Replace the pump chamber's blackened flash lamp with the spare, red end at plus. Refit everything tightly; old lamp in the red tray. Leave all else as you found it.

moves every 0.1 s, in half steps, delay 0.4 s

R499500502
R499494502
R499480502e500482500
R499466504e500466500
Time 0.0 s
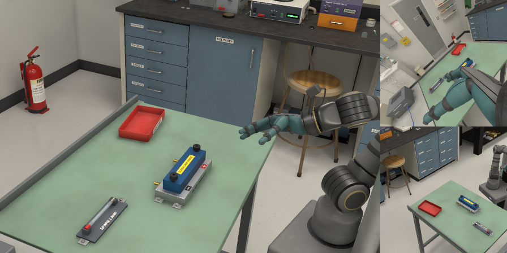C530 R540622452415534460472534590081t513490603i518589604m503590605e648625491

R499458504e502456501
R499466504e502464501
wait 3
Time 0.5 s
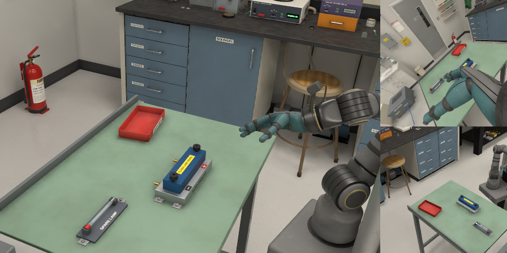C530 R540620451415534460472534590081t513490603i518589604m503590605e647623491

hold
B502501504
B507504516
B514508534
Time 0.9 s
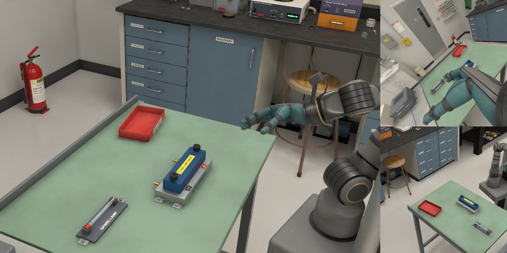C530 R540616452415534460472534590081t513490603i518589604m503590605e648618491

B520513551
B525516561
B526517565
B525516561
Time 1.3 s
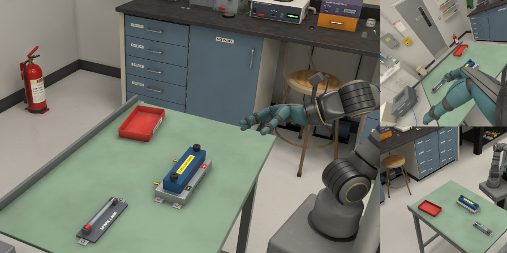C530 R540616450415534459470534589081t513490603i518589604m503590605e646618492

B520513550
B513508533
B505503515
hold
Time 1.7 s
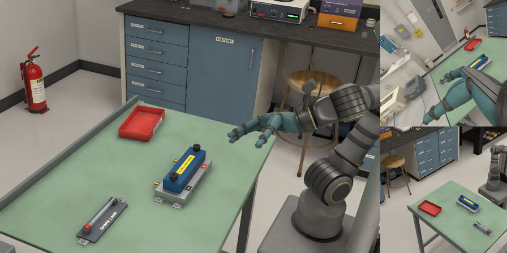C530 R534616437423534446457534583081t513490603i518589604m503590605e633618495

hold
hold
hold
hold
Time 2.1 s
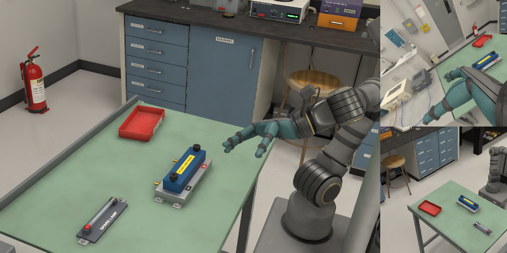C530 R532616428429534438448534578081t513490603i518589604m503590605e624618497

R490504505503502499500
R475516513509508492500
R448532523519518485500
R422552540529528476500e455474445
R398572562538536466500e434470432
R381590590542542455500e411470429
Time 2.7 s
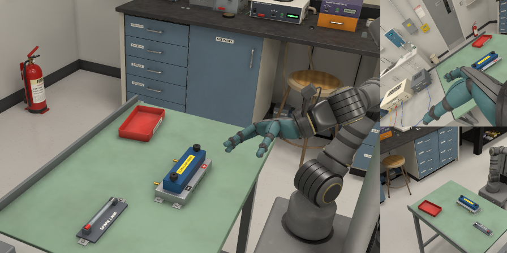C530 R532616429429534438448534579081t513490603i518589604m503590605e624618496

R373606619543546445500e386472436
R375618647540550435500e365480450
R388626670536552428500
R408628687526552424500
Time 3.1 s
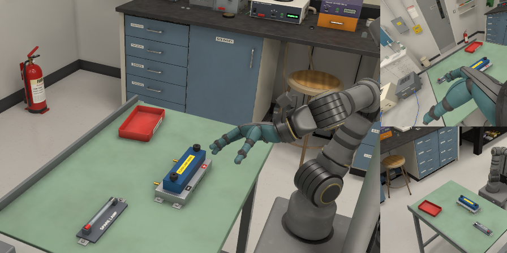C530 R522623434427550453462528588081t513490603i518589604m503590605e618615489

R433626695516550423500e348516527
R457618692507546427500e363526546
R480604679499542432500e383532563
R497588659493536443500e408534569
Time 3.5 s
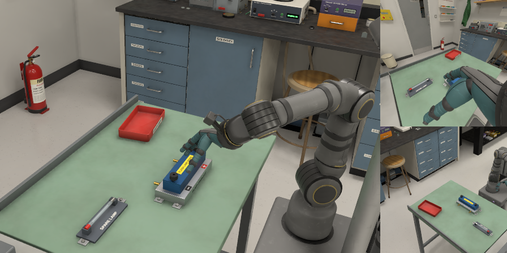C530 R503642455441579486494513599081t513490603i518589604m503590605e598611480

R508570626491530455500e434532563
R510550592491522468500e455526549
R509530556e475518532
R506514527497506491500e489508515
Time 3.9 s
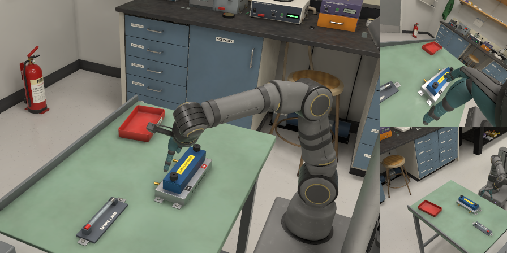C530 R495662486477597503523502597081t513490603i518589604m503590605e576614486

hold
hold
hold
R499516502500518500500t500502501i500498501m500498500
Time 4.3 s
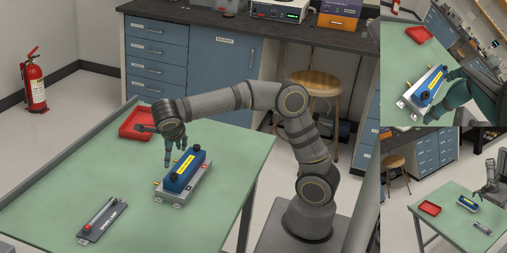C530 R497672503499600500537500593081t513490603i518589604m503590605e566618494

R499536504500536500500t500507501i500493501m500492500
R501558504500558500500t500511501i500489501m500488500
R501572504500568500500t500513500i500488500m500488500
R503572505500570500500t500512500i500489500m500488500
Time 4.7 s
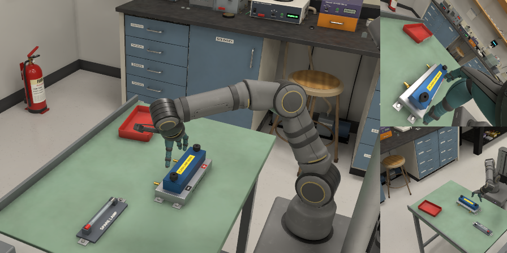C530 R497672504500600500538500593081t513490603i518589604m503590605e566619495

R501566504500564500500t500512500i500489500m500488500e455536504
R501552504500552500500t500513500i500488500m500488500e466528495
R499538502500538500500t500506500i500496500m500495500e474518490
R499522502500524500500t500504500i500495500m500495500e486510491
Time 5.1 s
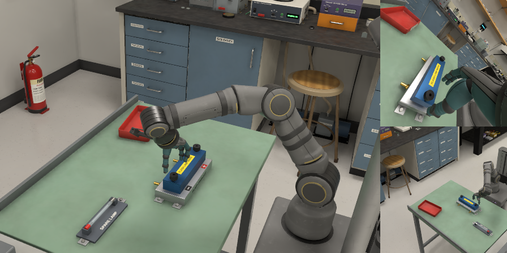C530 R497681505500600500564500577062t513502604i518576605m503577605e560623497

Rt500503500i500495500m500495500
Rm500495500
Rt500504500i500494500m500495500
Rt500504500i500494500m500495500
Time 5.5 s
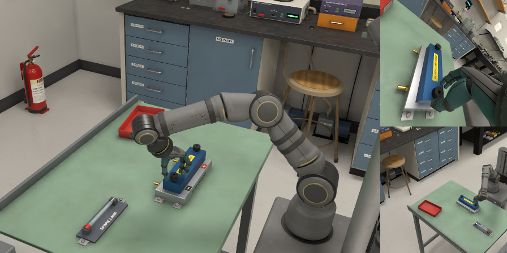C530 R497690505500600500583500556039t513514605i518565606m503566605e554628497

Rt500504500i500494500m500495500
Rt500505500i500494500m500495500
Rt500505500i500498500m500495500
Rt500505500m500495500
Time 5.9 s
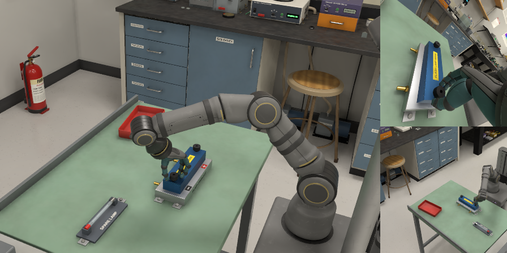C530 R497690505500600500585500553030t513517605i518559606m504560605e553628496

Rt500500499m500495500
Rt500505499i500494499m500498499
Rt501514496i499488497m500496498
Rt501519494i499486495m500495497
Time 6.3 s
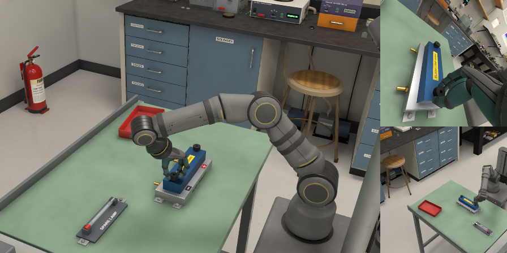C530 R497690505500600500585500553021t513521605i518555606m504554606e553628496

hold
Rt501518495m500494498
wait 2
R500498500500460500500
R500500500500418500500
R502498501500378500500
R501498503500356500500t501520493i500485495m501494497
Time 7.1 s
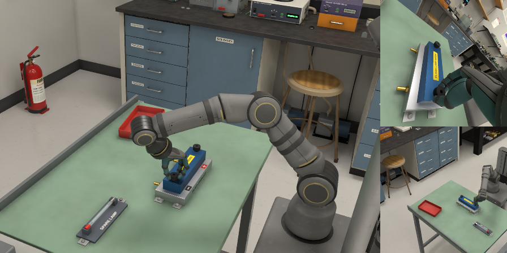C530 R497690505500600500585500553017t513523604i517554605m503552605e553628496

R501498503500344500500t501522492i500483494m501493496
R499498502500338500500t501524491i499482493m501492496
R499498502502338501500t502524491
R500500500502342501500i498483494
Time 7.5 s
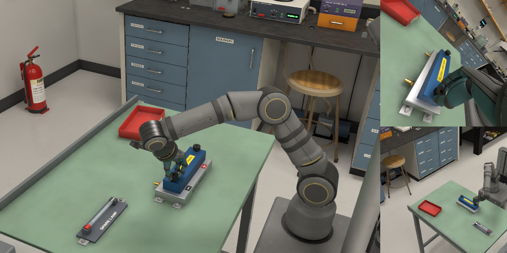C530 R497690505500600500563500578017t513523604i517554605m503552605e558624495

R502500501502358501500
R502500501500376500500
R500500500500392500500
R499500502499402502500
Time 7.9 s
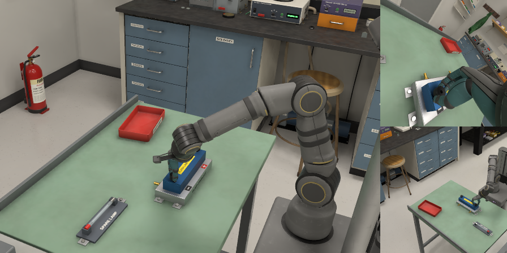C530 R497690505500600499471501596017t512523604i518553605m503552605e577614490

R499500502499410502500t501522492i499480493
R499498502499414502500
R499500502499414502500
R499500502497406501500
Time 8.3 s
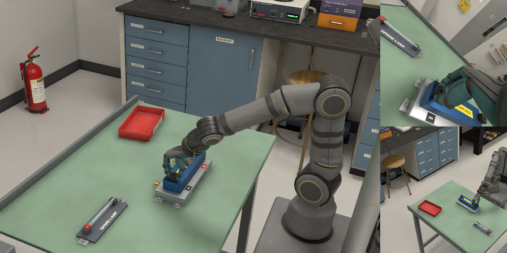C530 R497691505501600500416501554016t513525604i518555606m503552605e590611484

R497500501497394501500
R497498501497382501500
R496498499497364501500
R498498499497352501500
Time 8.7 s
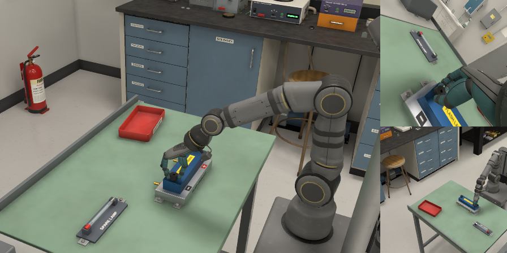C530 R497690505501600501400501509016t513525604i518555606m503553605e592611485

R498498499496342501500
R498498499496338499500
R500500500498338499500
R500500500498346499500
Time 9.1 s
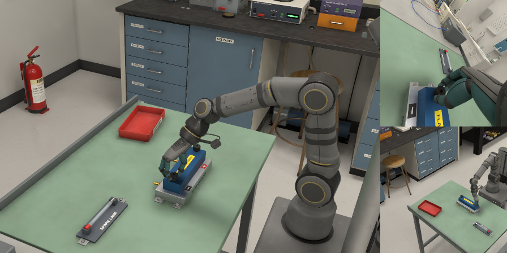C530 R497690505501600502415501447017t512524604i518554606m503552605e585612490

R500500500498374499500t503524491i499483493
R499500502498408499500t502516495i499489496m501495498
Rt500504499i500497499m500499499
Rt500499500i500501500m500501500
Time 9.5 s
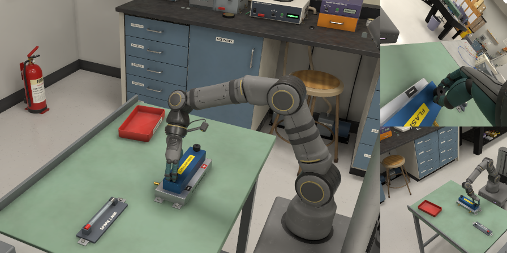C530 R497690505500600501487501401017t512523604i518553606m503552605e568619501

R500498500500500500500t499499500i500501500m500501500
R500498500500518500500t499498500i500501500m500502500
R500500500500542500500t499498500i500502500m500503500
R499500502500572500500t500494500i500508500m500507500
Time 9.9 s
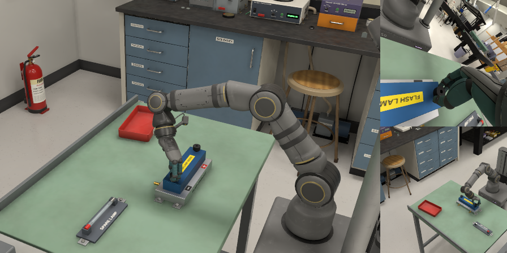C530 R497690505500600500536500407018t513522605i518554606m503552605e558627505

R499500502500606500500t500495500i500507499
R499498502500634500500t500498500i500504499m500505500
R501498503500652500500
R501498503500660500500i500499500
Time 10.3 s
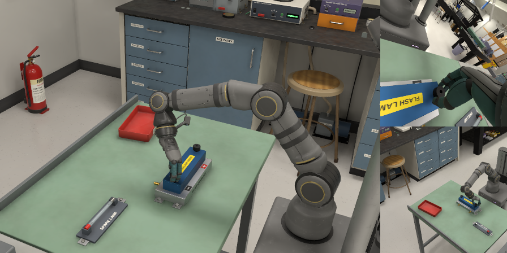C530 R497690505500600500525500403024t512520605i518557606m503555605e558626505

R501498504500662500500t500501500
R501500504499656502500
R501500504499636502500
R501500503499618502500
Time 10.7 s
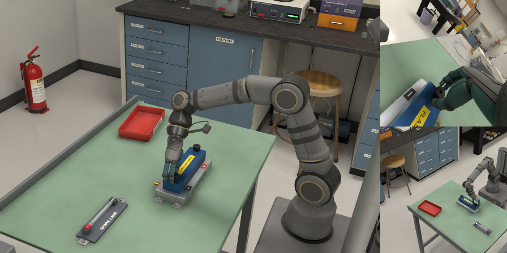C530 R497690505500600501455501411032t512516605i518562605m503561605e570618500

R501498503499604502500
R499498502499594502500
R498496499499590502500
R496498499499586502500
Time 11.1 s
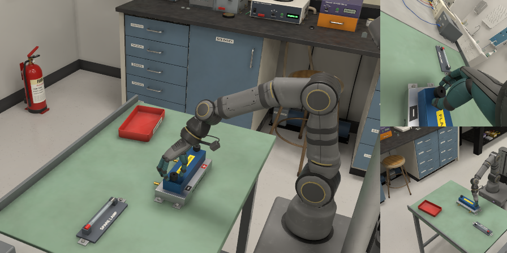C530 R497691505501600500404501473031t512517605i518561605m503561605e586612490

R497498501501588503500
R499498504502598501500
R498496506501610503500
R496496505503626503500
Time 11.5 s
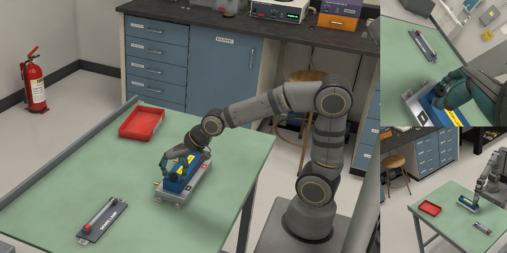C530 R497691505501600500403502524031t512517605i518561605m503561605e592611485

R496496505503642503500
R497496503503654503500
R499498504504660501500
R501500503502662501500
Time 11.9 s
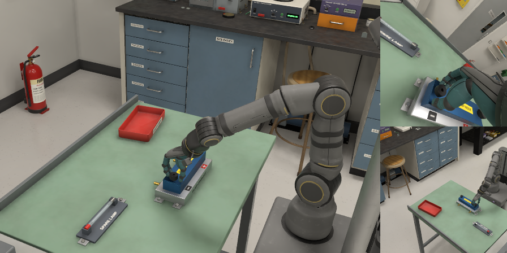C530 R497691505502600499429502570031t512517605i518561605m503561605e590611484

R502500501503662499500
R504500501501650498500t500506500i500495500m500495500
R503500499501628496500
R502500501501594498500i500495500m500495500
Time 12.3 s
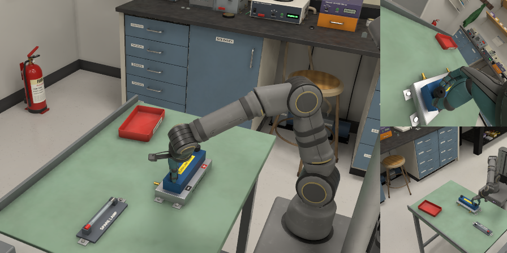C530 R497690505499600499504501600031t512517605i518561605m503561605e574615491

R502500501501554498500t500505500i500495500m500495500
Rt501500500i500499500m500495500
R502498501500508500500t501500500m500495500
Rt501503499i499498499m501500500
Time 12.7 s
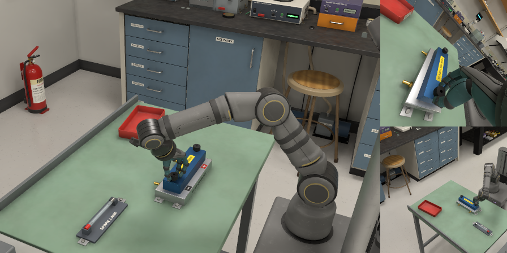C530 R497690505500600500574501567023t512522605i518557605m503557605e557625494

Rt501512497i499492498m501499499
R499500502500496500500t501519495i499488497m500496498
R499500502500464500500t501517495e516486501
R501500504500424500500t502515496m500496498
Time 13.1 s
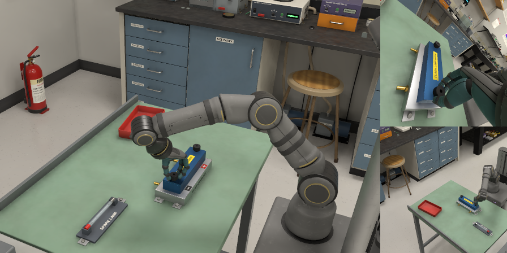C530 R497690505500600500584500553020t512522605i518556606m503553606e553628495

R501498504500384500500t502514496
R501498504500358500500i500490497
R499498504500346500500
R499498502500340500500t502515496i500489497
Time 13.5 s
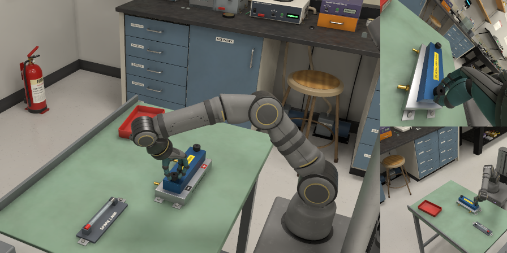C530 R497690505500600500580500560017t512524604i518555606m503553605e553627495

R499500502500338500500t503517495
R499500502502340501500t504518494i499488496m500496498
R499500502502354501500
R498500499502372501500m500496499
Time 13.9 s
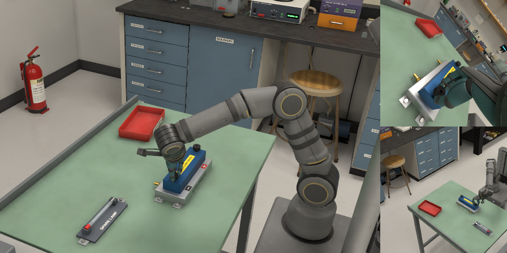C530 R497690505500600499517501599017t511524605i518555605m503553605e566618492

R498500499499388502500
R497498501499398502500t502516495
R497498501499406502500
R496498501501412503500
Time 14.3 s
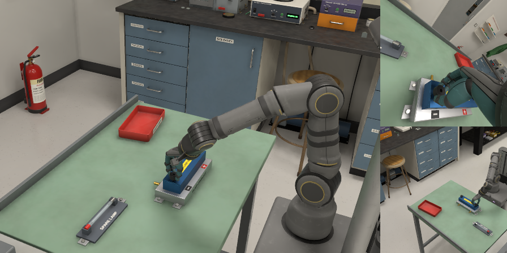C530 R497690505501600499437501578016t512525604i518555606m503552604e585611486

R496500501501414503500
R496500499499404502500
R496498499499394502500
R496498499499380502500
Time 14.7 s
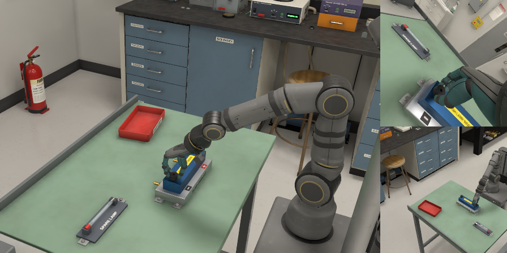C530 R497690505501600500405501532016t512525604i518556606m503553605e592611484

R497498497499364502500
R497498497499350502500
R499498497497342501500
R501498498497338501500
